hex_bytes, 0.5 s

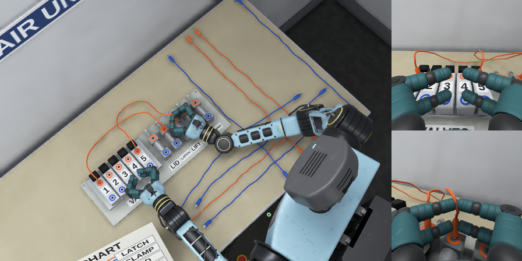R -164 1612 620, -88 -6 47, 48 -10 87, 0, tips 19 -6 108, 19 6 108, -19 8 108, -19 -12 108. L -276 1592 404, -67 17 73, 74 0 68, 13, tips 19 15 109, 19 -14 109, -19 -15 109, -19 15 109. Base. Camera 1703, -4 94 33, 100 4 0

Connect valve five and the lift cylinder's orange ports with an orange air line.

7BF7FB7FA800800800FFF8008008008008008008008008008008008008078027EF800800800E24800800800800800800800800800800800800800800800
